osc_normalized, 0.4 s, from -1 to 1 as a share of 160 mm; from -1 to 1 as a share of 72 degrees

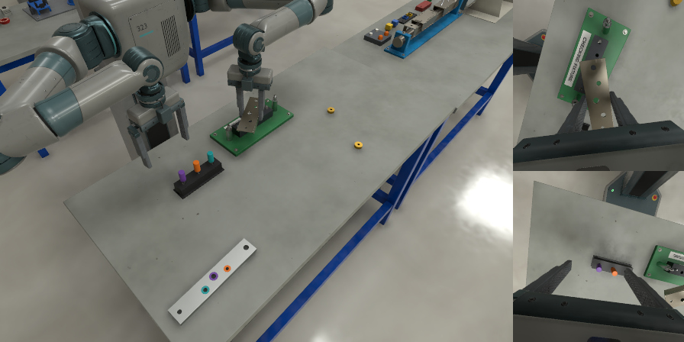R 420 -262 168, 0 0 -100, 0 100 0, 128. L 475 43 120, 1 0 -100, 90 43 1, 53. Base. Camera 1040 -630 843, -41 51 -75, 78 63 0

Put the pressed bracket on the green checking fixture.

[-0.002, -0.006, 0.001, 0.000, 0.000, 0.000, -1.00, -0.222, 0.292, -0.053, 0.001, 0.001, -0.342, 0.36, 0.000, 0.000, 0.000]
